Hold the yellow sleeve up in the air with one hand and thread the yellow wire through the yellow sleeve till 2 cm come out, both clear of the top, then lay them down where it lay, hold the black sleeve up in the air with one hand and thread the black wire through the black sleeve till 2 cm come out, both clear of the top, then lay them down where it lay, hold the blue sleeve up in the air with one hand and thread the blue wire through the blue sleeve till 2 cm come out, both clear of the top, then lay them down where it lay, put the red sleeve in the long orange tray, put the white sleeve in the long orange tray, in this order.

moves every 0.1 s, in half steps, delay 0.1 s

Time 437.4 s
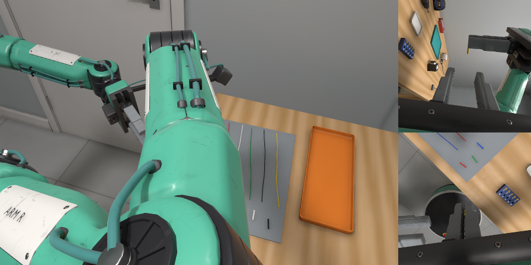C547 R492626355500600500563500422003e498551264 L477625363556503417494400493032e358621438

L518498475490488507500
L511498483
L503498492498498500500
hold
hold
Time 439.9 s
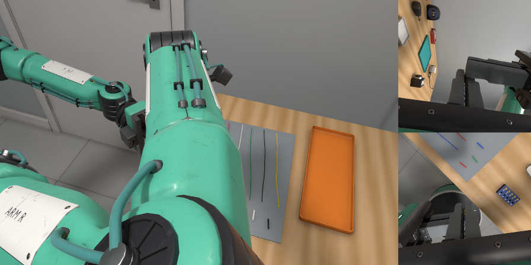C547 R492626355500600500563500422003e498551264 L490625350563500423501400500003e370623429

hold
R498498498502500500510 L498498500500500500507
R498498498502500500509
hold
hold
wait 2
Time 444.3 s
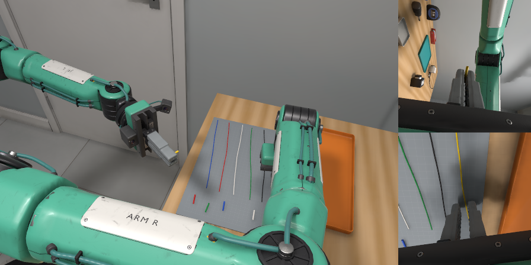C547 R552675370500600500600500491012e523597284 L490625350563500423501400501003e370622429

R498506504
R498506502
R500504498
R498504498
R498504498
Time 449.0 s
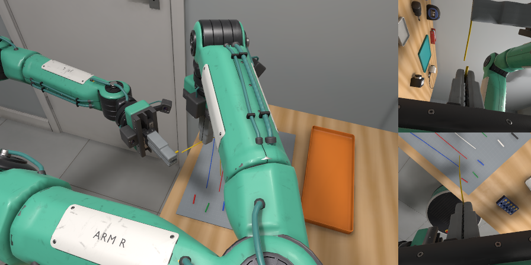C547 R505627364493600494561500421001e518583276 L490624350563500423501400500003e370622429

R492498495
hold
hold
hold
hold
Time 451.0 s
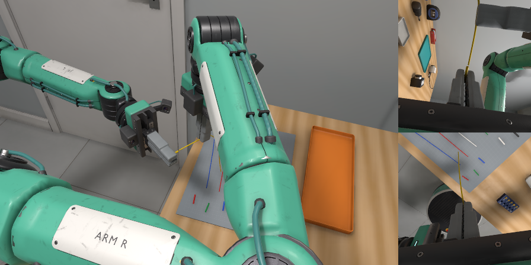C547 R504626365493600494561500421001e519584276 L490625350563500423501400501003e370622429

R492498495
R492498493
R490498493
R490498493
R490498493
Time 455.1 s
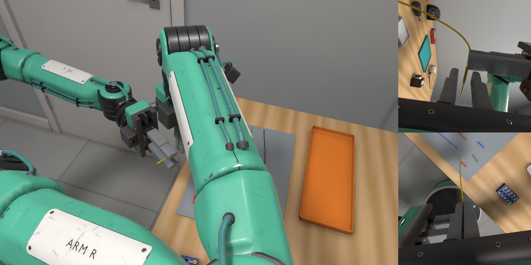C547 R494626357495600496563500422001e512575267 L490625350563500423501400501020e370622429

hold
hold
hold
hold
hold
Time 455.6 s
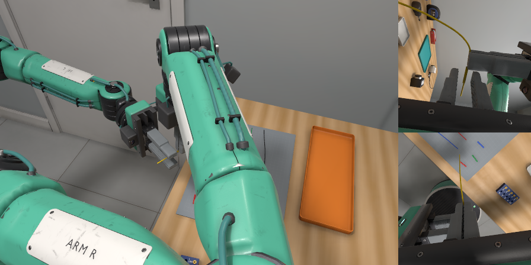C547 R494626357495600496563500422001e512575267 L490625350563500423501400501020e370622429

L494498502
L490498507
L485498513
R500498500 L479498519
R504498504500498500500 L476498528
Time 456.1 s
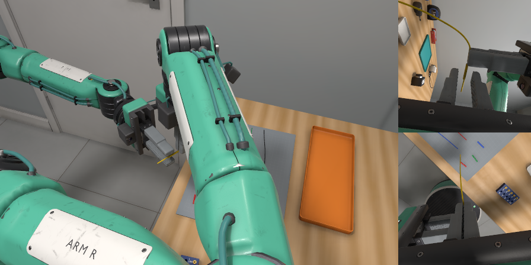C547 R494626357495600496563500423001e512575267 L488625352563500423501400501020e369622430

R511500509500496500500 L472498532
R521504519500490500500 L470498530
R532506528500486500500 L474498528
R542508535500482500500 L481498519
R551508545500478498500 L487498513
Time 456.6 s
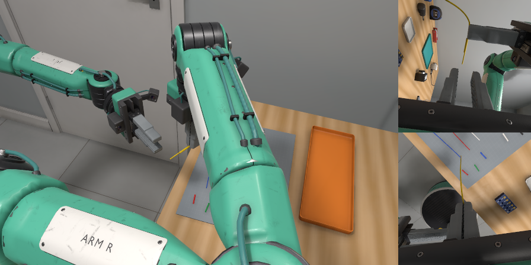C547 R500627362495600496570500428001e516579272 L482624360563500423501400501020e361622436

R557510550500474498500
R564514554500472498500e540646590
R566514554500472498500e526638595
R564514554500472498500e515578577
R563514552500470498500e510532561
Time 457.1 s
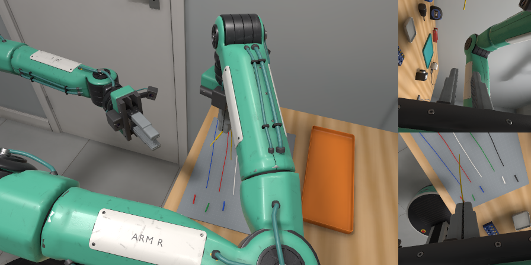C547 R517631377496600495585501448001e525608291 L481625361563500423501400501020e359622437

R563518544500470498500e507514544
R547534515502470498500e500494502
R531548478502470498500e495470456
R509554447502476498500
R492552434502484498500
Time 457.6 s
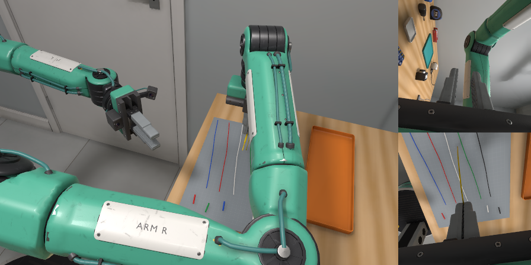C547 R530641381498600494596501473001e526609296 L481625361563500423501400501020e359622437

R486554433500490498500
R486556439500494500500e474418438
R488558445500496500500e477432455
R489556451
R489552459502500500500
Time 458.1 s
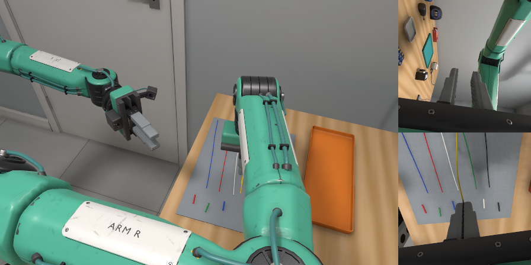C547 R527657364499600494598500481001e520589277 L481624361563500423501400501020e359622437

R492550464504500500500
R492546472
R495544480504500500500
R497538486504500500500
R495532490504500498500
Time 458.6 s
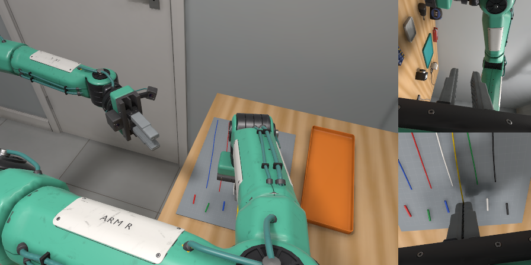C547 R526671356499600497598500481001e516581272 L481624361563500423501400501020e359622437

R495526492504500498500
R496520494504500500500
R498514494
R498508496502500500511
R498502498
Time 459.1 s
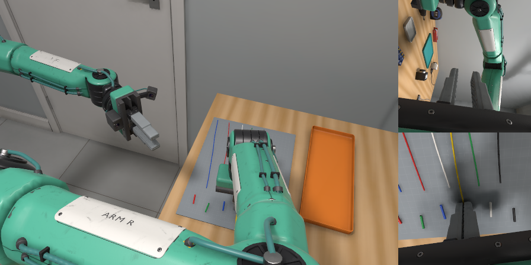C547 R526677355500600500598500481003e516580272 L481624361563500423501400501020e359622437

hold
hold
hold
hold
R498486500
R500472498
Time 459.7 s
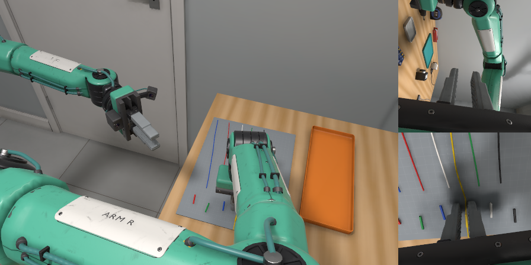C547 R526678355500600500598500481012e516580272 L481625361563500423501400501020e359622437

R512454493500498498500
R529446488500494498500
R553458481500492500500
R569478476500490500500
R559504478500492500500
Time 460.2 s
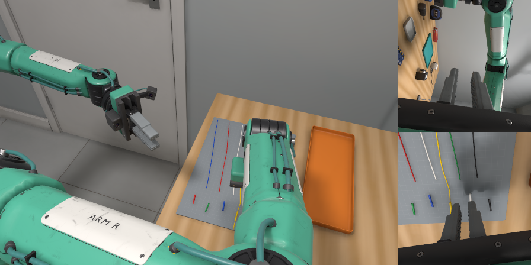C547 R535667352500600500599500485012e513576269 L481624361563500423501400501020e359622437

R539524485500496500500
R519526491500498500500
R508518495
R502508498
hold
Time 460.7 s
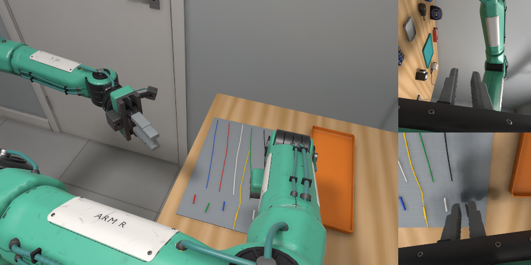C547 R543672349500600500599500489012e514577270 L481624361563500423501400501020e359622437

hold
R498506494
R497514492
R497518492
R498518494
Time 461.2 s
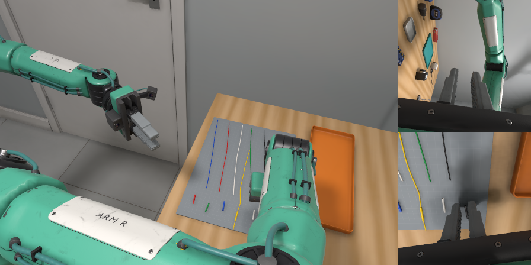C547 R543675348500600500599500489012e514577270 L481624361563500423501400501020e359622437

R498514496
R498508498
hold
hold
R498498500500500500497
hold
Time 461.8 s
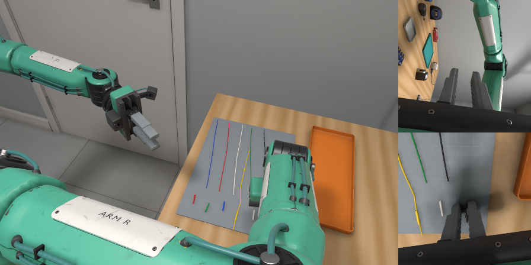C547 R543678348500600500599500489012e515578270 L481624361563500423501400501020e359622437

R498498500500500498497
hold
hold
hold
R498492498 L500498496
R498482498 L503498492
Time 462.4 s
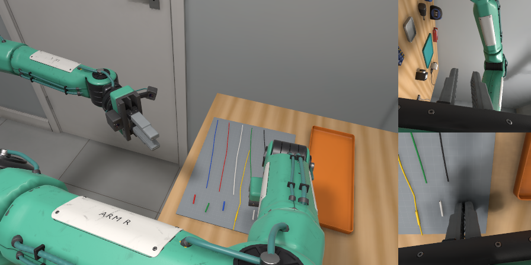C547 R543678348501600500599499489003e515578271 L481624361563500423501400501020e359622437

R496464498 L507498486
R494442498 L511498479
R486426499500504500500 L511496481502502498500
R472416504500512500500e483482479 L507496486
R456414507500520500500 L501498492500500500500
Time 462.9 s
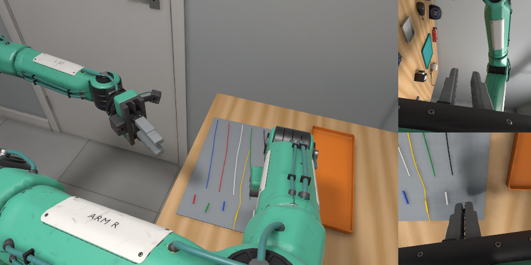C547 R542667348501600500599499487003e512574267 L484624357563500422500400500020e363622435

R440422508500526502500
R428434509500530502500
R422444509500532500500
R421450511500534500500
R419450511500534502500
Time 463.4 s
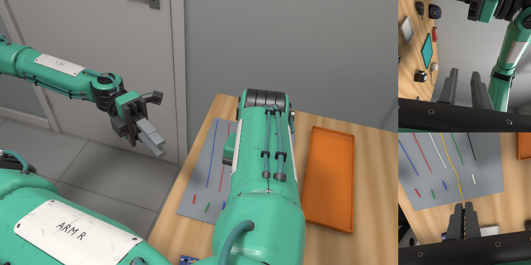C547 R526647350501600500593499464003e506567262 L484624357563500422500400500020e363622434

R421450511500534502500
R421450511502534500500
R423452511502532500500
R429456511500530502500
R438462508500526502500
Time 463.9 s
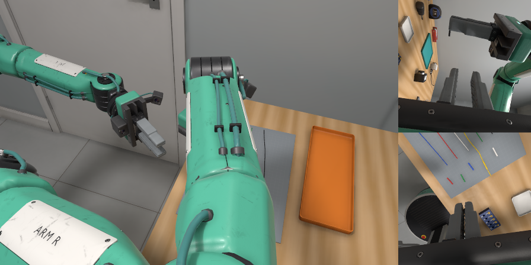C547 R505634353501600500577499436003e503562261 L484624357563500422500400500020e364622434

R448470507500522502500
R460476505500516502500
R474484504502510502500
R484490501500506502500
R492494501500502500500
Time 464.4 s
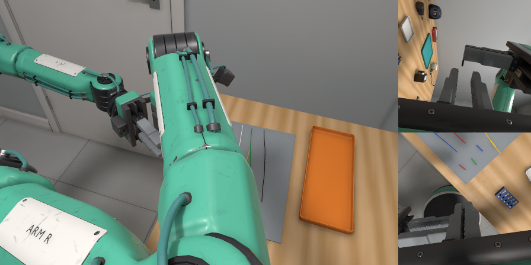C547 R493627355500600500564500423003e503560263 L484624357563500422500400500020e364622434

hold
hold
hold
L503498492500500500497
L511498483
L517500477
